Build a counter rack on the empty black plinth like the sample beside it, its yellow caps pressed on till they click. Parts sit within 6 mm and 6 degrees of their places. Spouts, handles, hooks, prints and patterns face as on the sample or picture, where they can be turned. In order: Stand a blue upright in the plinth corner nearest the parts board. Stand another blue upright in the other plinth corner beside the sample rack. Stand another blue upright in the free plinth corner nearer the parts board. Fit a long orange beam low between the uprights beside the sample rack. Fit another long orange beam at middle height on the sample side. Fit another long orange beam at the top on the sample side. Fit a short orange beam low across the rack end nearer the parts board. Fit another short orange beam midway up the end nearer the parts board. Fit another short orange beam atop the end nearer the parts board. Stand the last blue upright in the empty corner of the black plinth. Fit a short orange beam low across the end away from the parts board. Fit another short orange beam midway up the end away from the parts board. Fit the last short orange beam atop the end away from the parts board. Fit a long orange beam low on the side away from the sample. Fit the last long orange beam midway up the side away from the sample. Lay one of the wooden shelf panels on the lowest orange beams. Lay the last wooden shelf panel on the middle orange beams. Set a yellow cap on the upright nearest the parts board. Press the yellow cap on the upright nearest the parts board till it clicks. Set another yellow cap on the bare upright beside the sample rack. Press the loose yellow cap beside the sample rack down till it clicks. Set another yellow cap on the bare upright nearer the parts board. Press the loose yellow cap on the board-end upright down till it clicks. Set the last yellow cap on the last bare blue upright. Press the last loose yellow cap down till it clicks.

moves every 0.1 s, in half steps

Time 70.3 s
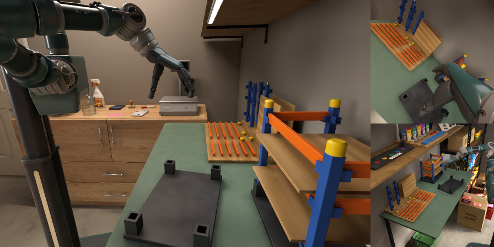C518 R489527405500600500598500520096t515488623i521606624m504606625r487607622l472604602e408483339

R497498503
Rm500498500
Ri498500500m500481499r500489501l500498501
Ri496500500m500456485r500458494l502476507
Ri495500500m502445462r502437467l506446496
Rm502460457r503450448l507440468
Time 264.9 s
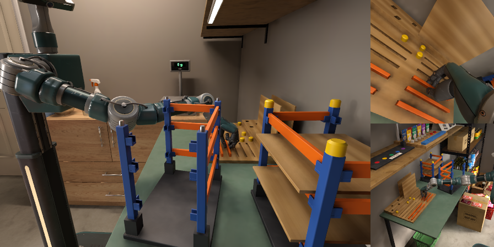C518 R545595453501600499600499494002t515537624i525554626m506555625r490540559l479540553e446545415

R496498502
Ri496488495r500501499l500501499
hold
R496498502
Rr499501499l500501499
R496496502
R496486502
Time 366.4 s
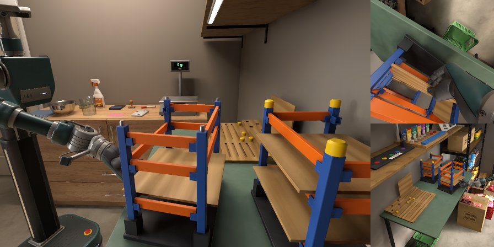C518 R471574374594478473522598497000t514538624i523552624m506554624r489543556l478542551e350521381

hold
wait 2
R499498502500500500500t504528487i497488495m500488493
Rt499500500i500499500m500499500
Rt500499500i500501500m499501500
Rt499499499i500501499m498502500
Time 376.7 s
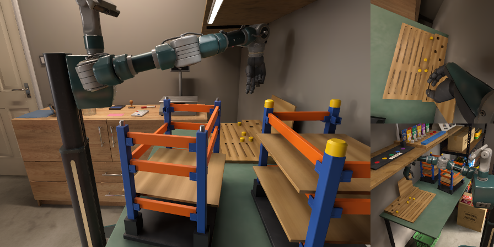C518 R568535467475585454542553574013t515532625i524561625m506561626r490540566l478539559e499496439

R518500489515534492500
R520498486516534490500
R523498486515536489500
R524498484513536488500
R526496485512536486500
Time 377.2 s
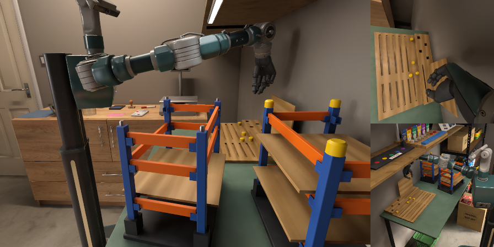C518 R575535463471592474568539562013t515532625i524561625m506561626r490540566l478539559e499497431

R527496487510536485500
R529496485510536485500
R530496487510536485500e499498486
R532494485507536485500
R530494487506536484500
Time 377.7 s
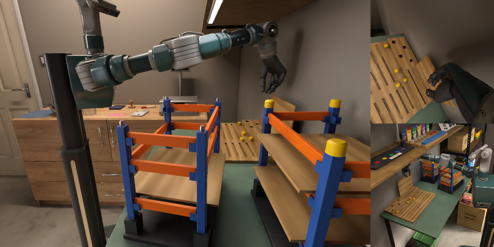C518 R584534460478597490589524538013t515532625i524561625m506561626r490540566l478539559e498497425

R532496488506536484500
R532498485506534484500
R530500487504534483500
R529502488503532484500
R528502490502532486500
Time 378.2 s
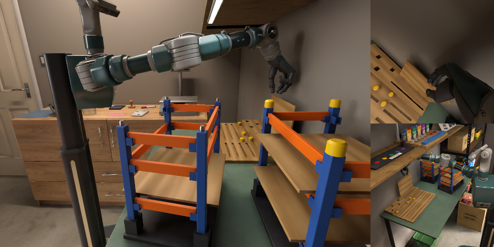C518 R594535456490599499599510510013t515532625i524561625m506561626r490540566l478539559e498497423

R523508491501528487500
R519512493499524489500
R511516496499516492500
R504514498500510494500
R500510500
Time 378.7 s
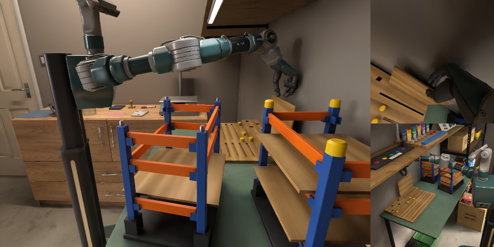C518 R599538454497600500600503494013t515532625i524561625m506560625r490540566l478539559e499499424

hold
Rm500501500
hold
Rm500502500
hold
Rm500503500
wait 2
R497506500m500504501
R500516500
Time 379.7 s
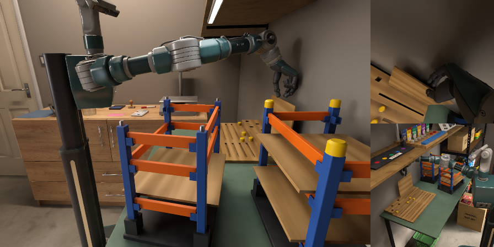C518 R598539454498600500600502494013t515532625i524561625m506560624r490540566l478539559e499500424

R501528498
R501534498499500502500m500504501e503510508
R501532498
R500522500t500504500i500497500m500501501
R500514500t500506500i500495500m500497501
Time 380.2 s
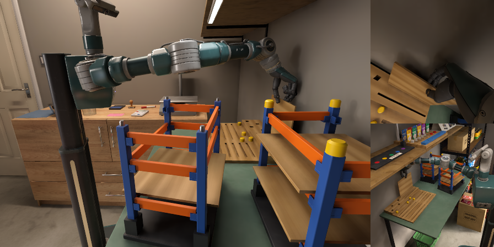C518 R599545454498600499600502493011t515533625i524560625m506559625r490540566l478539559e499502423

Rt500506500i500495500
Rt500506500i500495500m500496501
Rt500501499i500495500m500501500
Rt500504499i500498500m500499499
Rt502524490i497490495m499489494r500500499l501500499
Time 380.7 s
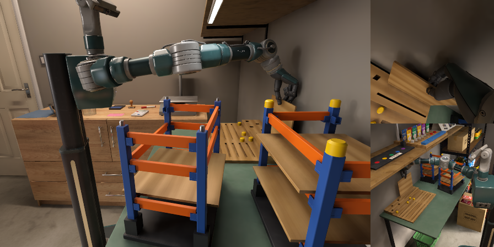C518 R599546454497600500600503493003t515536625i524555626m506555625r490540566l478539559e499502423

Rt506543476i495481490m499480489r500500497l501500497
Rt509552462i494473484m498474482
Rr500500497l501500497
Rr500500497l501501498
Rl501501498
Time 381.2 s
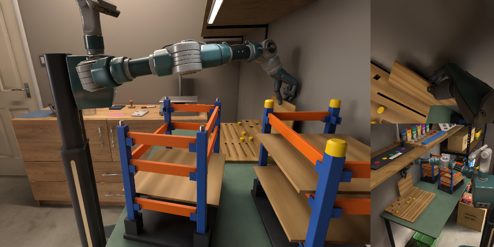C518 R599546454497600499600503494000t515540624i523554625m506554625r490540562l479539556e499502423

Rt509550464r500500497l500500498
hold
Rr500501497l500500498
R493496502
R492496501
Rr500501499l500501499
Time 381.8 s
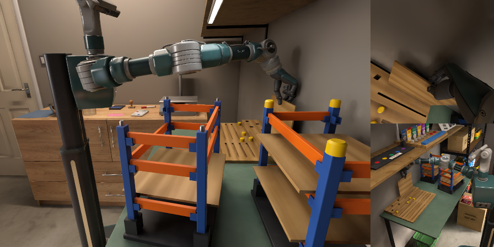C518 R599546454497600500600503494000t515540624i523554625m506554625r490541558l479540552e499502423

hold
hold
R495486503r499501499l500501499
R495472503
R495452503
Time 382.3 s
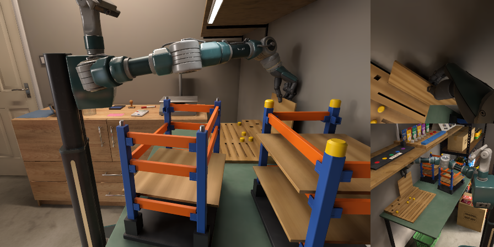C518 R599543454497600500600503494000t515540624i523554625m506554625r490542556l478542551e499501423

R490442502500498503500
R475446507499494504500
R457456516500490506500
R432472526501482508500
R412482535499474513500
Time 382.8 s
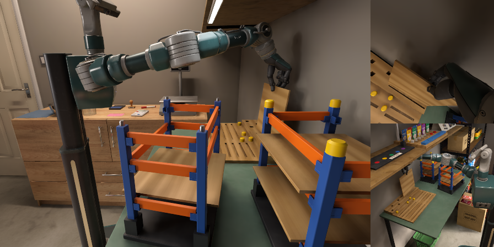C518 R591533457493600500600507501000t515540624i523554625m506554625r490542556l478542551e497495418

R399492540498470514500e482490447
R394494543498468514500e483490453
R393500544497466516500e485494463
R393504544497466516500e488500471
R394506546496466517500e491502479
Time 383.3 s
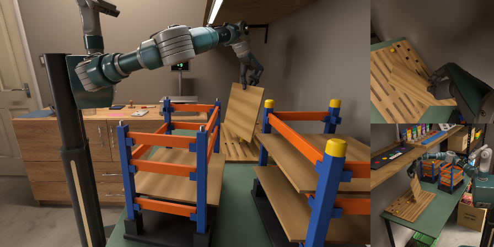C518 R563533468481598493593520531000t515540624i523554625m506554625r490542556l478542551e492493406

R394506546494466516500e493504483
R394506546494466516500e497500492
R394506546493466515500e498498499
R394506546493466515500e500498503
R394504549493466515500e504496511
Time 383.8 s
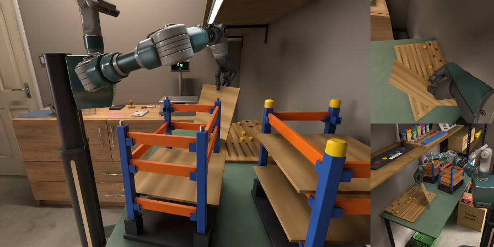C518 R536534479473594480576533556000t515540624i523554625m506554625r490542556l478542551e491493404

R396502547491466513500e507494519
R400500545490468512500e509494523
R413498539491472511500e507490525
R427498532492478509500
R449498522495486506500
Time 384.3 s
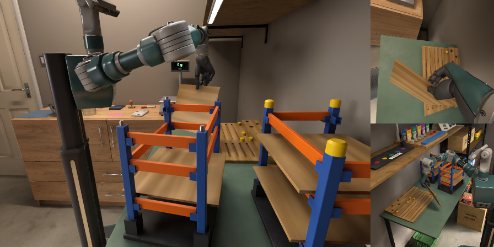C518 R514534489472590466557544569000t515540624i523554625m506554625r490542556l478542551e492490409

R468498515496492505500
R486498507497496503500
hold
hold
hold
hold
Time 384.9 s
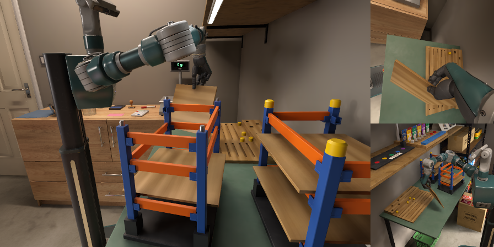C518 R512534490472589464555545570000t515540624i523554625m506554624r490542556l478542551e493490410

hold
R499500504
hold
hold
R497498500t508549465i494472484m498475484r500501499
hold
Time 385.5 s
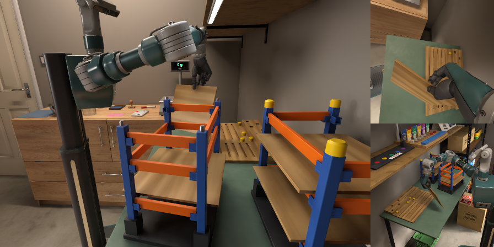C518 R512535490472589464555545570000t515540624i523554625m506554625r490542556l478542551e493490411

B498500498
B494501491
B488503480
B481505468
B475507458
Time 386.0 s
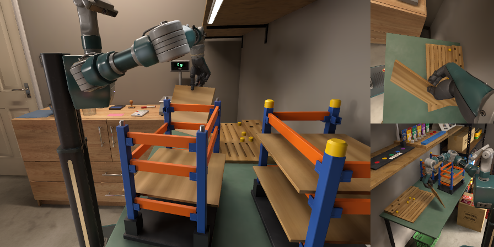C518 R509535484470589466558546567000t515540624i523554625m506554625r490543556l478542551e485490405

B470508449
B465510441
B460511434
B457513428
B455514423
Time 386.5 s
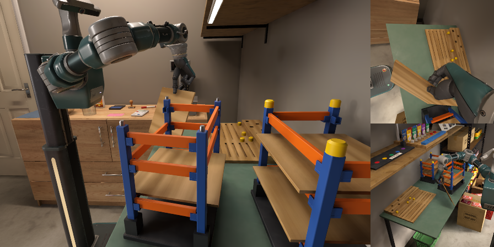C518 R488535460463589473571545553000t515540624i523554625m506554625r490543556l478542551e449490388

B453515419
B451515417
B450515416
B451515416
B453514419
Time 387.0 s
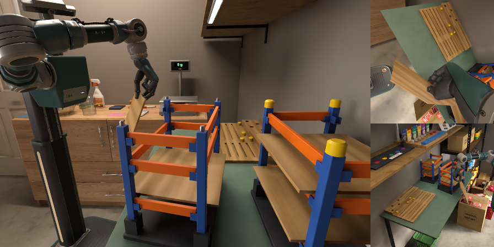C518 R453535435457589485584545530000t515540624i523554625m506554625r490543556l478542551e395490379

B455514423
B457513428
B461512434
B466510441
B471508450
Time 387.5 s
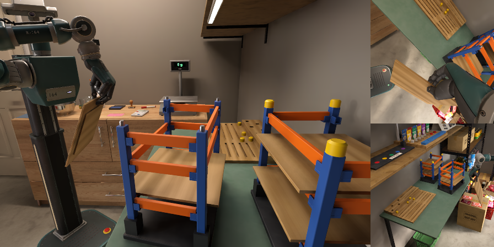C518 R419535424455589496589545508000t515540624i523554625m506554625r490543556l478542551e349490384

B476506459
B482504469
B488503479
hold
hold
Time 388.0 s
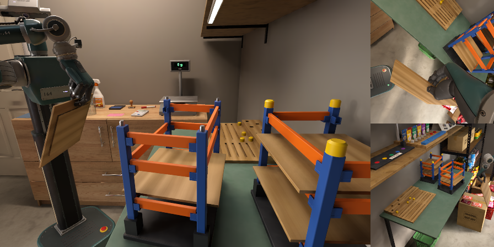C518 R405535421455589501589545499000t515540624i523554625m506554625r490543556l478542551e331490388

hold
hold
hold
hold
hold
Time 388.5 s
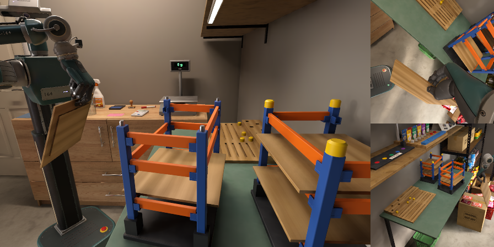C518 R405535421455589501589545499000t515540624i523554625m506554625r490543556l478542551e331490388

hold
hold
R495500503499498502500
R490500502497494503500
R493500499499486507500
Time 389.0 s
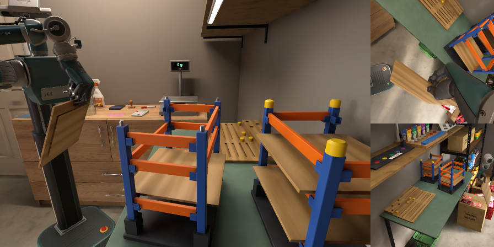C518 R404535421454589499589547501000t515540624i523554625m506554625r490543556l478542551e330490388

R500502497499478510500
R507504495498470514500t507549465i493472483m498476484
R507504495497466516500
R505502494496464517500
R504502493496464517500
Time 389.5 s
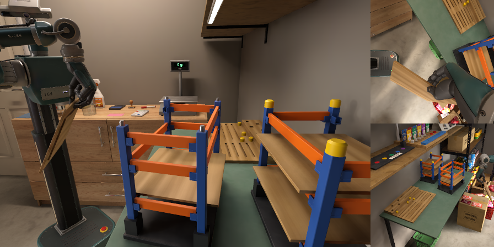C518 R405536418445582483578558524000t515540624i524554625m506554625r490543556l478542551e337491390

R504504495494464516500i493473484
R504504495493464515500
R504504495491464513500e527494515
R504504495490464515500
R502504494490464515500
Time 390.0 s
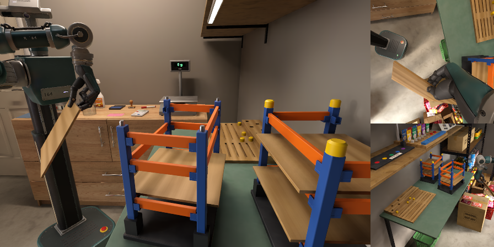C518 R406537415444573460559569543000t515540624i524554625m506554625r490543556l478542551e344491394

R502504494490464515500
R502504494490464512500
R501504496488464511500
R501504496485464511500e514488512
R501504496485464511500e510470516
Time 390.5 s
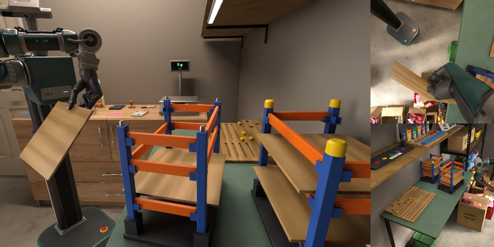C518 R407538411454562436536579551000t515540624i524554625m506554625r490543556l478542551e349490396

R501504496485464508500
R501504496485464508500
R500506494483464507500
R500506494483466507500e502492504
R498504493482466506500
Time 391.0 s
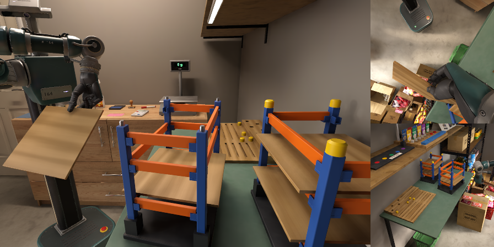C518 R408540408474550417514587548000t515540624i524554625m506554625r490543556l478542551e350486398

R500504494483464504500
R498504493483464504500
R499506492483464501500
R499504492483464501500
R498506493482464500500
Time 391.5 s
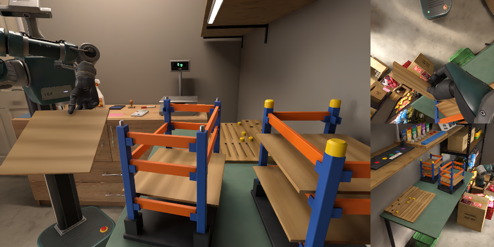C518 R409541405502537407499593537000t515539624i524554625m506554625r490543556l478542551e347485397

R497504492483464498500e478492492
R497504492483464498500
R498504490483464496500
R498506490483464496500
R499506489484464494500
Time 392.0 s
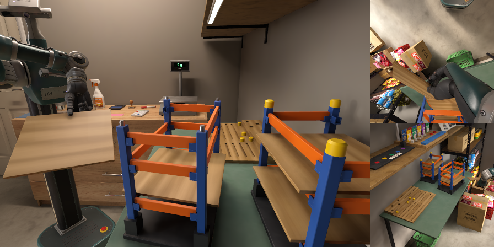C518 R410542401533523409492597521000t515539624i523554625m506554625r490543556l478542551e340484394

R499504489484466494500e460516476
R498504487484466491500
R498506487484464491500
R498506487484464491500
R499504489485464490500
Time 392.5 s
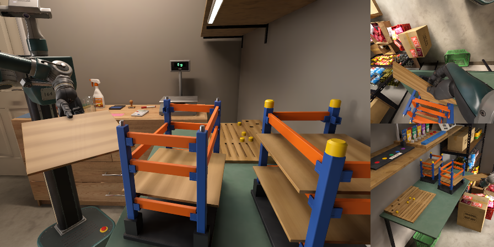C518 R411543398562508422494600506000t515539624i523553625m506554625r490543556l478542551e329488388

R499504489486464488500
R498506487488464487500
R499506486488464487500
R500506484488464487500
R502504486491464486500
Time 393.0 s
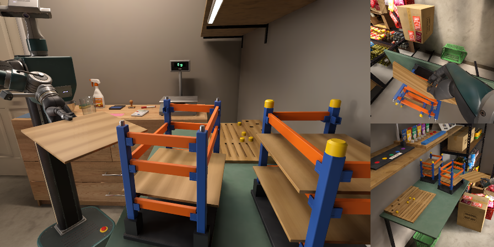C518 R412545394583493445505600496000t515539624i523553625m506554625r490543556l478542551e311495383

R502504486492464485500
R505504485492468485500
R507504485493470486500
R512502489494474489500
R512502489495480490500
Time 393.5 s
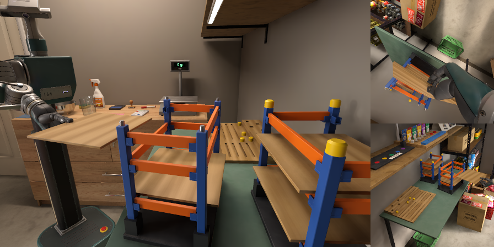C518 R414546391594482470517598493000t515539624i523553625m506554625r490543556l478542551e296502383

R514500493498488493500
R512498495498494496500
hold
R503498503500498497500
hold
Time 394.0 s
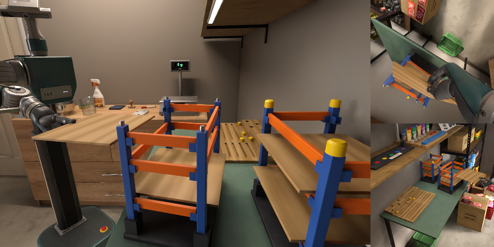C518 R416546389594480474519598494000t515539624i523553625m506554625r490543556l478542551e295503382

hold
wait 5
R500496503
hold
hold
hold
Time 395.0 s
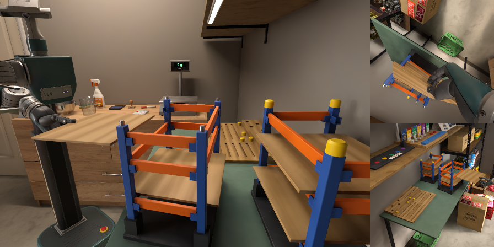C518 R416546389594480474519598494000t515539624i523553625m506554625r490543556l478542551e295503382

R510496501
R520494499500500500500
R530494497502500501500
R534496495
R539498492
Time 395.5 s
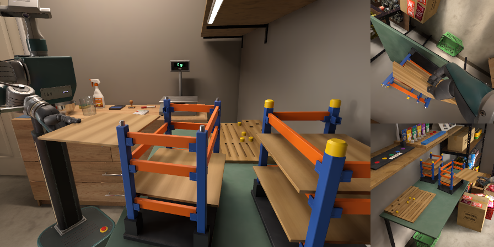C518 R422546388595481474518598495000t515539624i523553625m506554625r490543556l478542551e301501382

R545498491
R556498488
R566496485e563484504
R573496484e570482508
R574496485e569492509
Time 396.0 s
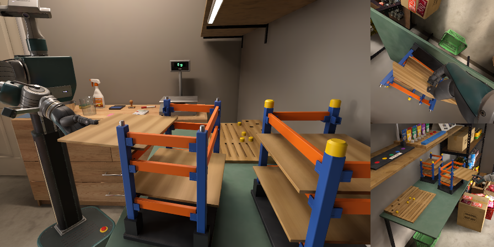C518 R437545384595481474518598495000t515539624i523553625m506554625r490543556l478542551e316498383

R574498485500500500500e563500510
R571498485e563502513
R566496485e559500514
R555498489e553502515
R539498492e536504510
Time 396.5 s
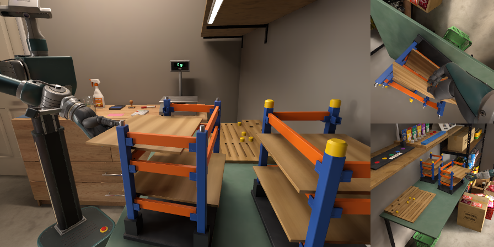C518 R455545379595481474518598495000t515539624i523553625m506554625r490543556l478542551e332497387

R524498497e523506507
Re509504502
hold
R500496503
hold
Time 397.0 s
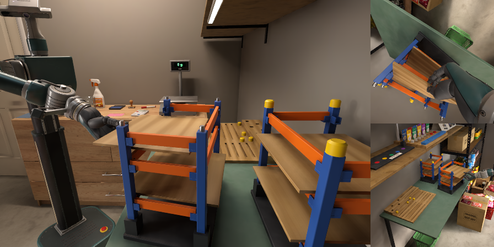C518 R458545378595481474518598495000t515539624i523553625m506554625r490543556l478542551e335497388

hold
hold
hold
R507498501500498497500
R517500499
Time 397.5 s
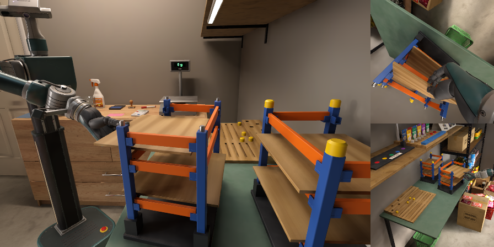C518 R459545378595481475518598495000t515539624i523553625m506554625r490543556l478542551e335497388

R528500498
R535500496500500497500
R539500494
R538502493
R532506493
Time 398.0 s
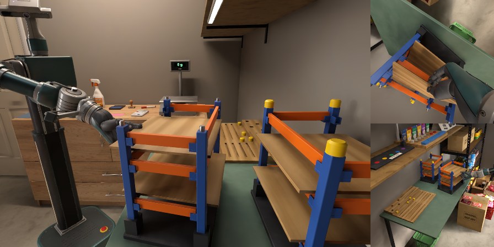C518 R468546375595480475519598495000t515539624i523553625m506554625r490543556l478542551e343498391

R527510497
R517514499t508550464m498476485
R506512500
R499508502
hold
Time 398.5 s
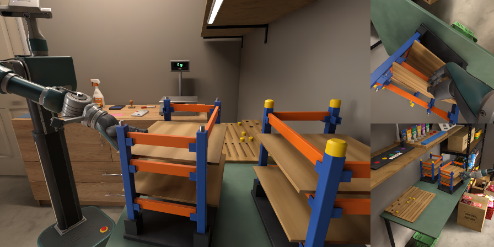C518 R471549374595480475519598495000t515539624i523553625m506554625r490543556l478542551e347501392

hold
hold
hold
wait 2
R499498504500500500500t503529486i497486493m499487493
Rt500501500i500499500m500499500
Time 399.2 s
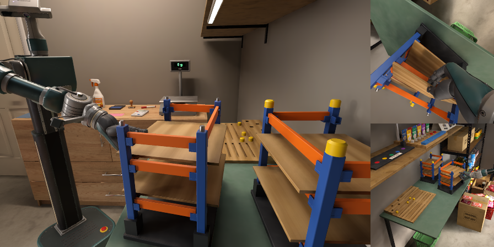C518 R471549374595481475519598496000t515539624i524553625m506554625r490543556l478542551e347501392

Rt500499500i500501500m500501500
R500498503498500499500t500499499i499502500m500502500
Rt500500499i499502500m500502500
Rt500499499i500502500m500503500
Rt500494500i500507500m500507500r500499504l500499503
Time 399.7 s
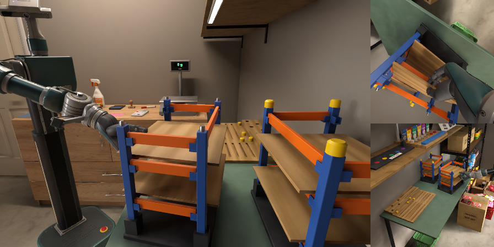C518 R471549374595480475519598495006t515536624i523557625m506557625r490543556l478542551e347501392

Rt500495500i500508500
R499500504t500498500i500504500m500503500r500498507l501498506
Rm500499500r500499504
R493500505l500500503
R486500507i500499500r500500502l500500502
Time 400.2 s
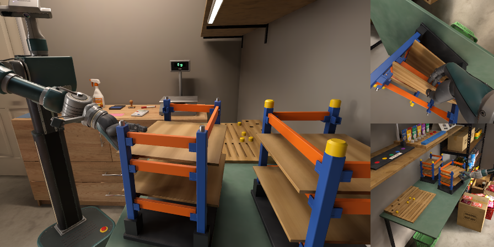C518 R471549375595480475519598495015t515532624i524562625m506561625r490541563l478540557e347501392

R472498510i500498500r500500502
R460498513r500500502
R457498513r500500502l501500501
R467498511
R482498508
